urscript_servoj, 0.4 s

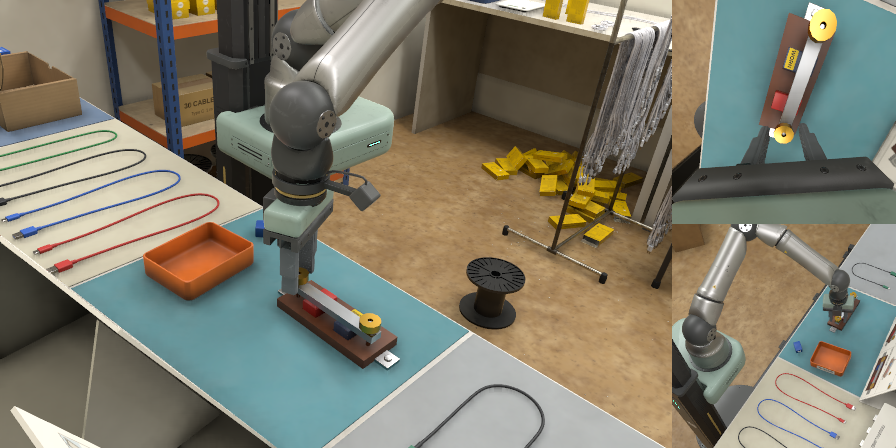R joints -2 52 -63 106 55 59 72, 411 -340 854, 0 0 -100, 39 -92 0, 42. Torso joints 476. Base. Camera 896 -790 1337, -58 62 -52, 71 71 5
servoj([-0.0304, 0.9149, -1.0967, 1.8498, 0.9655, 1.0286, 1.2581])
rq_move(158)
set_torso([0.476])
set_base([0.000, 0.000, 0.0000])

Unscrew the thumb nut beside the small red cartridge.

rq_move(255)
